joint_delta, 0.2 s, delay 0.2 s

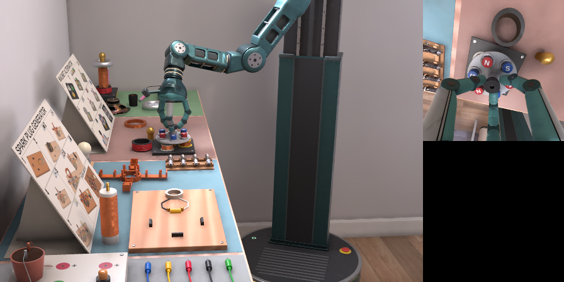R joints 56 31 73 35 -86 118, 410 -380 880, -1 -1 -100, -99 -15 1, 29, tips 0 -24 151, 19 11 152, -19 11 151. Torso joints 720. Base. Camera 2236 278 1470, -91 -26 -31, -28 96 1

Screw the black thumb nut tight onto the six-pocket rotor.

R502638239526286038502t500497501i500500500m498501501
